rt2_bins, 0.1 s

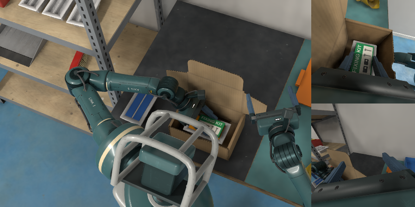R 450 -2 313, 62 77 -14, 79 -61 8, 110. L 355 147 63, 23 -67 -71, -95 -32 0, 54. Base. Camera -221 -394 1599, 29 42 -86, 71 -70 -10

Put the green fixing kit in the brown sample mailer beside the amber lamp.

0 128 128 128 128 128 128 0 128 128 128 128 128 128 98 128 128 128
